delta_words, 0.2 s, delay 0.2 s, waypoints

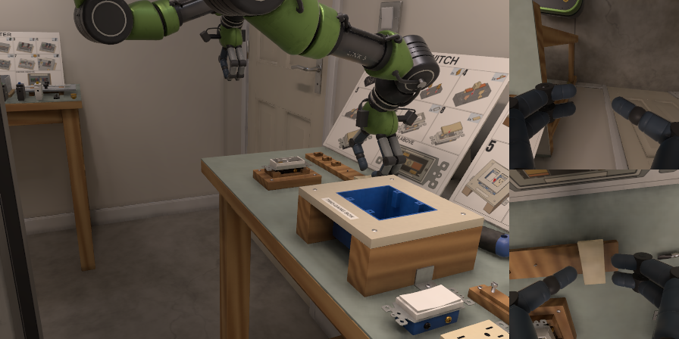R 243 278 810, 0 100 0, 38 0 -93, 37, tips 0 -28 130, 12 27 130, -12 27 130. L -65 138 1190, 0 100 0, -39 0 92, 39, tips 0 28 130, 12 -27 131, -12 -28 131. Base. Camera 310, 1 32 95, 100 -2 0

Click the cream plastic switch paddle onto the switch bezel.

R down 11 tipaway 0 open 1t500500500i500500500m500501500 L right 0 close 1t500500500i500499500m500499501 B500500500
